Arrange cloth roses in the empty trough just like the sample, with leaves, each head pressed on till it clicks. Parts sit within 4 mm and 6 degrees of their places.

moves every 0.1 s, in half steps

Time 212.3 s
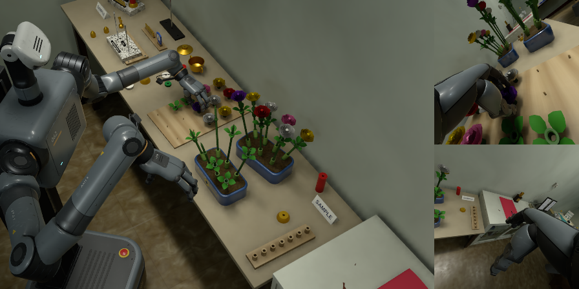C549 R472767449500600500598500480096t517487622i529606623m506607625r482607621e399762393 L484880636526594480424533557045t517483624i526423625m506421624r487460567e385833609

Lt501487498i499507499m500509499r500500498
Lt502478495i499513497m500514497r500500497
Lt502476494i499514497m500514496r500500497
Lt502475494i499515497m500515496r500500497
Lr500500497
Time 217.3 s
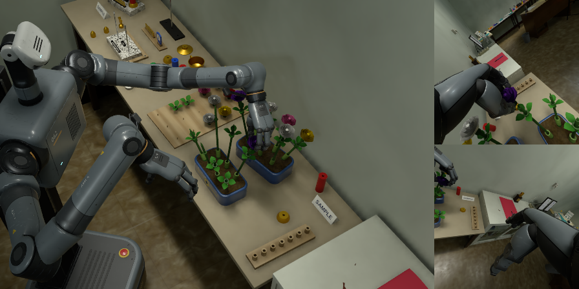C549 R472767449500600500598500480096t517487622i529606623m506607625r482607621e399762393 L533810525494599486457510590035t516479623i526428624m506427625r486457556e453799588

L498504500500500502500
L500498500
hold
L500500500
L500502500
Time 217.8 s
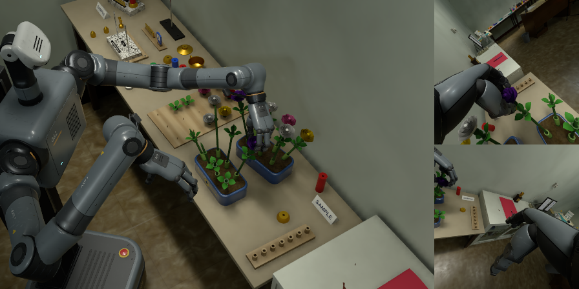C549 R472767449500600500598500480096t517487622i529606623m506607625r482607621e399762393 L533811525493599486457509590038t516481623i526427624m506426625r486457556e453799588

L498504500
L498506502
L498506502500498498500
L498506502
L498510502
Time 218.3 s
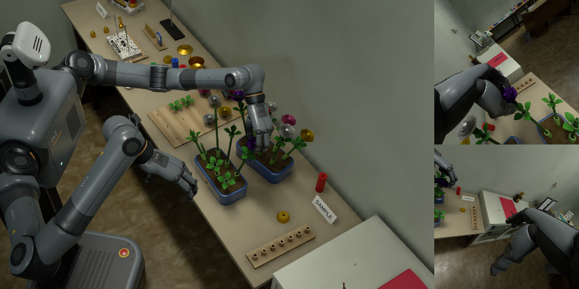C549 R472767449500600500598500480096t517487622i529606623m506607625r482607621e399762393 L533812525494599486456510589039t516481623i526427624m506426625r486457556e452800589

L500500500
Lt504472493i499514498
hold
hold
hold
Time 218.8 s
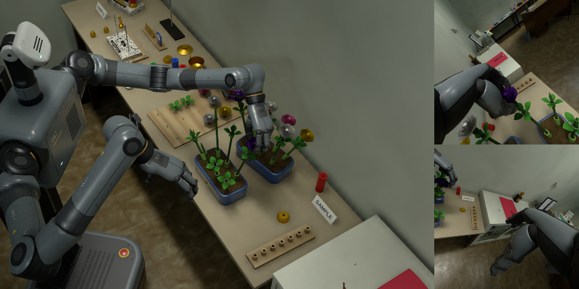C549 R472767449500600500598500480096t517487622i529606623m506607625r482607621e399762393 L533811525494599486456509589039t517481623i526426625m506425625r486457556e452800588

hold
L502500500
L504494498
L505486493
L505480489
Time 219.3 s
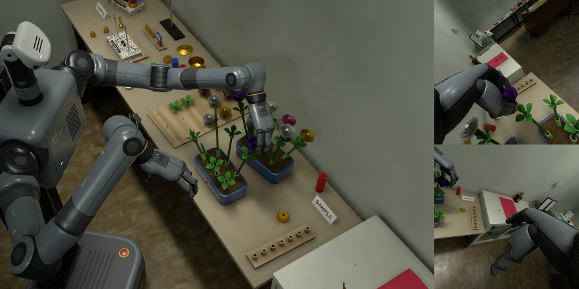C549 R472767449500600500598500480096t517487622i529606623m506607625r482607621e399762393 L534810524494599486456510589039t517482624i526426625m506425625r486457556e453799588

L503482490
L501490494
hold
L500500500
hold
L498500500498500500500
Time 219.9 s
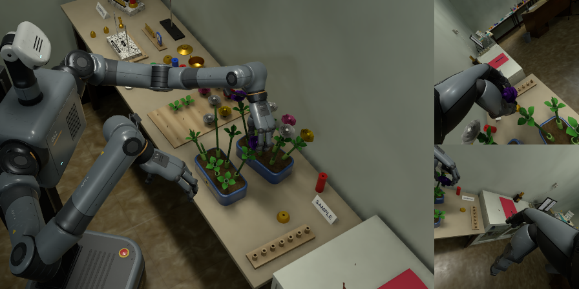C549 R472767449500600500598500480096t517487622i529606623m506607625r482607621e399762393 L534808523494599486456510589039t517482624i526426625m506425625r486457556e454797586

L497502506496500500500
L494506515496500500500
L494510515
L495512509498498500500
L496508504
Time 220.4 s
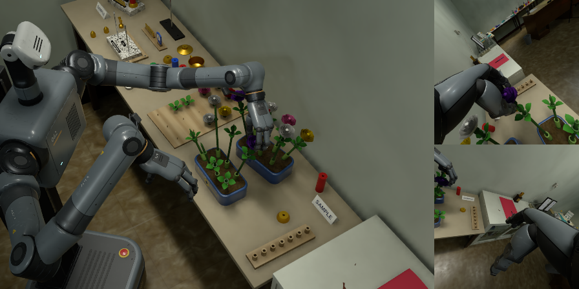C549 R472767449500600500598500480096t517487622i529606623m506607625r482607621e399762393 L533810525493598484456512589039t517482624i526426625m506425625r486457556e452800589

hold
hold
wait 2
L500502500
L498504500
L498506500500502498500
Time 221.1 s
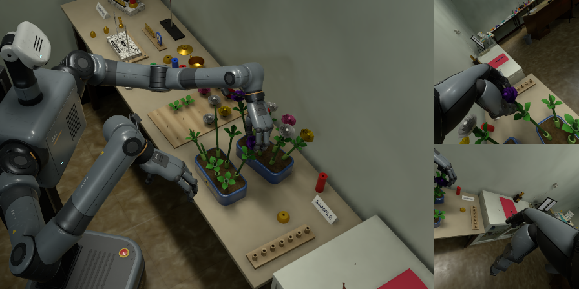C549 R472767449500600500598500480096t517487622i529606623m506607625r482607621e399762393 L532811525493598483455512589039t517482624i526426625m506425625r486457556e452800589

L498504500
L498504500
L498506502
L498508502
L498508502t502471493i499514497m500518493
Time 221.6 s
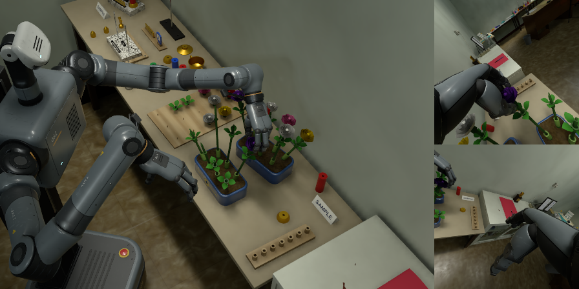C549 R472767449500600500598500480096t517487622i529606623m506607625r482607621e399762393 L532812525494598483456513589039t517482624i526426625m506425625r486457556e451801590

L498510502
L498510502
L498512502
L500500500
L502498500
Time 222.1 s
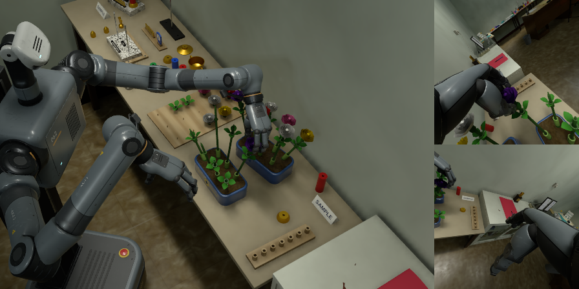C549 R472767449500600500598500480096t517487622i529606623m506607625r482607621e399762393 L532813526494598483456512589040t516482624i526427625m506426625r486457556e451802590

hold
hold
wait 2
L498506502
L498512502
L496516502
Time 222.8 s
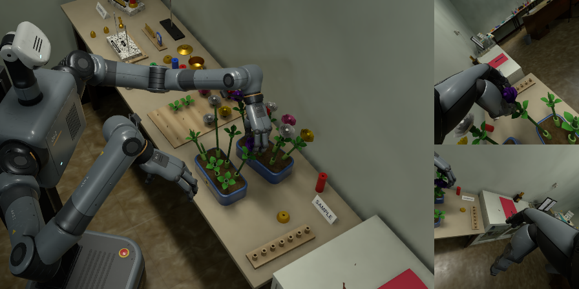C549 R472767449500600500598500480096t517487622i529606623m506607625r482607621e399762393 L532813526494598483456513589039t516482624i526426625m506425625r486457556e451802590

L496520504
hold
hold
hold
L500506500t501485498i500507499m500510498
L500498498t500501500i500501500m500501500
